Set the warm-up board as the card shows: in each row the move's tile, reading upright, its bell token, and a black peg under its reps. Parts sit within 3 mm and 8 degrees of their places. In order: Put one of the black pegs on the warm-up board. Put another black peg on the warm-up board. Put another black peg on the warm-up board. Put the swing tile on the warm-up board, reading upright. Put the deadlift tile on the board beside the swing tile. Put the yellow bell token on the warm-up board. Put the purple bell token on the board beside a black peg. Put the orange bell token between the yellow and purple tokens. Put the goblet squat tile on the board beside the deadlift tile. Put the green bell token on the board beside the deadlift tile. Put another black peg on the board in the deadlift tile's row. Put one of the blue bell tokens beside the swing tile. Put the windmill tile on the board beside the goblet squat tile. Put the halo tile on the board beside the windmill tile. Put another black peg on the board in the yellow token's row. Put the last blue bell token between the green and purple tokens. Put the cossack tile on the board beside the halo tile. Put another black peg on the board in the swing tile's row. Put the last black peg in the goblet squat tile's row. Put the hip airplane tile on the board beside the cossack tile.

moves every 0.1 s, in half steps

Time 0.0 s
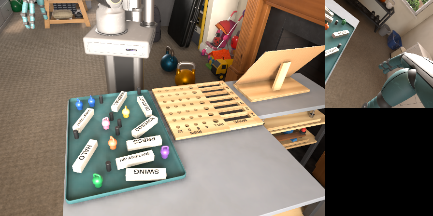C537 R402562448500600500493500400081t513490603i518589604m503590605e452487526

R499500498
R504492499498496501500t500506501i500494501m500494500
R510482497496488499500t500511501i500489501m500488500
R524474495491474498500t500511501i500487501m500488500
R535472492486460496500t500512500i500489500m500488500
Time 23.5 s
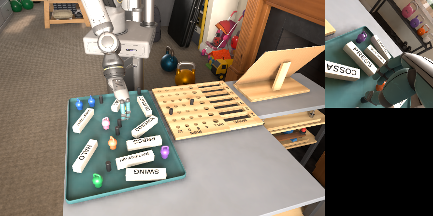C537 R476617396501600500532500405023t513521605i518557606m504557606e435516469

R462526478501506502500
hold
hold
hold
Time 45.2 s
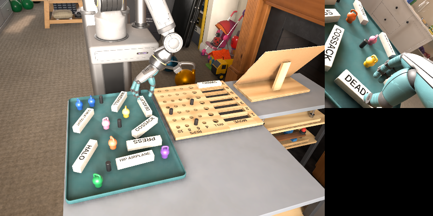C537 R491620430500600500407500462032t513517605i518562606m504562605e474509462

R500538500501498502500
R499544498
R499544498
R500536500t500504500i500495499m500497500
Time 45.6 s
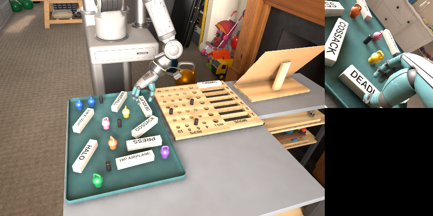C537 R491627430499600500408499461032t513517605i518562606m504562605e477513460

R500524500t500506500i500493499m500495500
R500514500i500494500
Rt500505500i500496500m500495500
Rt499500500i500501500m500495500
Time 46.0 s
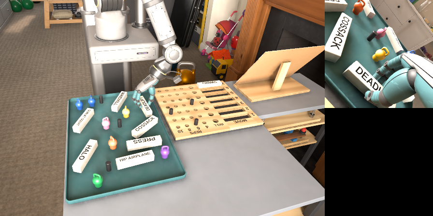C537 R491630430499600500408499461022t513522605i518556606m504557605e478516458

Rt500499500i500501500m500498500
Rt500505498i500496499m500500499
Rt501511497i500492498m500499499
Rt501514497i500491498m500497499
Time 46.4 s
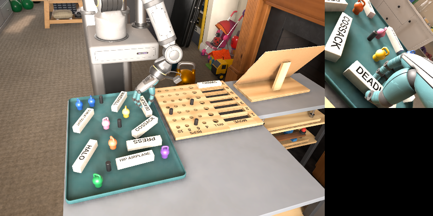C537 R491630430499600500408499461021t513523604i518556605m504556605e478516458

Rt501512497m500496499
Ri499492498
hold
hold
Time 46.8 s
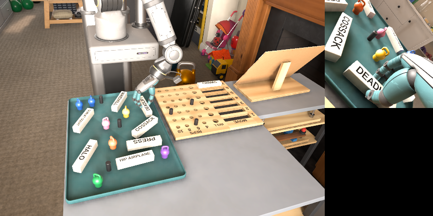C537 R491630430499600500408499461020t513524604i518555605m504556605e478516458

R504482501500498500500
R514466506500492500500
R539448518500478500500
R566440533500462500500
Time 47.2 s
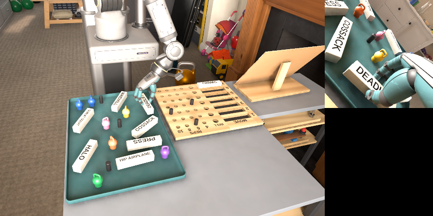C537 R493626431499600500409499458020t513524604i517555605m504556605e478513460

R599442548500442500500
R624448562500426500500
R641460569500416500500
R650468573500412500500
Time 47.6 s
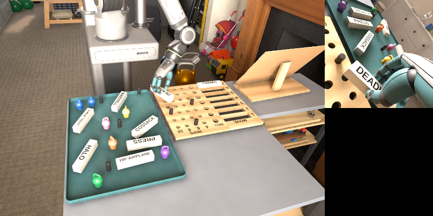C537 R510618439499600500429499429020t513524604i517555605m504556605e481508468

R653478574501410498500
R655486574501410498500
R655492576501410498500
R653498574499410498500
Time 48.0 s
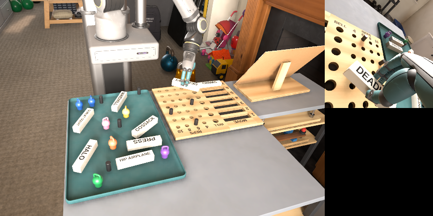C537 R535615451500600500470500405020t513524604i517555605m504556605e488510472

R648506572500412500500
R638514566500418500500
R616524556500432500500
R589532543501448498500
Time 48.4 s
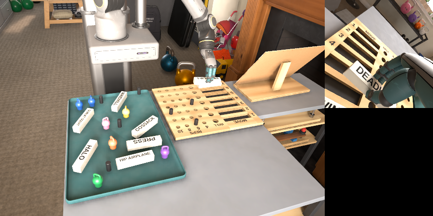C537 R557617462499600500515500401020t513524604i517555605m504556605e495515475

R555534526501466498500
R526530511
R509520502
hold
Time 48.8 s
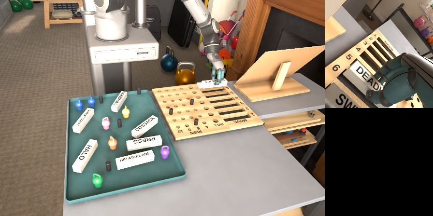C537 R564622465500600500529500404020t513524604i517555605m504556605e499520476

R499504498
hold
hold
hold
R498506501498500499500
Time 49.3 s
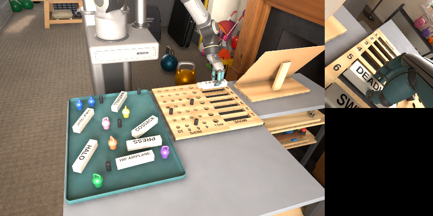C537 R564623465500600500529500404020t513524604i517555605m504556605e499520476

R498512501496500499500
R498516501
R499516498
R498516499
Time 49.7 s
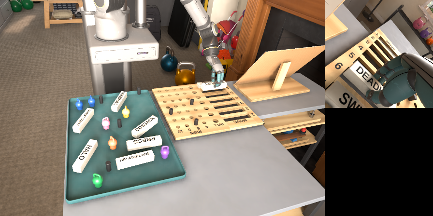C537 R564625465500600498529498404020t513524604i517555605m504556605e501522476

R498512499
R498510501
R500508500
R500508500
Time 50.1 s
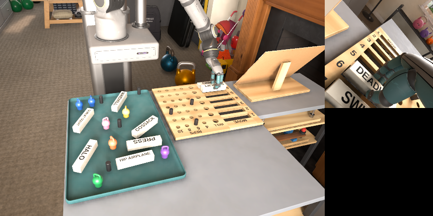C537 R564627465500600498529498404020t513524604i517555605m504556605e501523476

R499508498
hold
hold
hold
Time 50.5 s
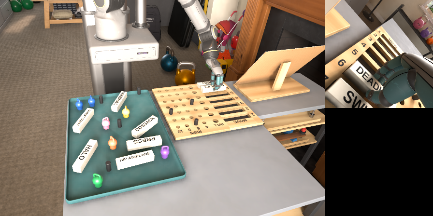C537 R564628465500600498529498404020t513524604i517555605m504556605e502524476

hold
Rt501505499i500496499m500498499
R498500501t500499500i500499500m500499500
Ri500501500m500501500
Rt500499500i500502500m500502500
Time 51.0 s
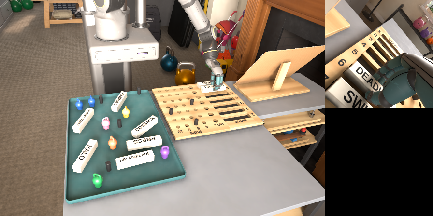C537 R564628465500600498529498404023t513521605i518556605m503557605e502524476

Rt500499500i500503500m500503500
Rt500498500i500503500m500503500
Rt500497500
Ri500502500
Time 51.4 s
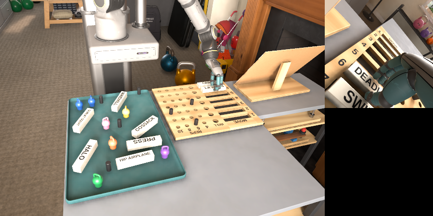C537 R564628465500600498529498404027t513520604i518560605m503560605e502524476

Rm500501500
hold
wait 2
R492484494499502498500
R480468489500508500500t500497500i500502500m500502500
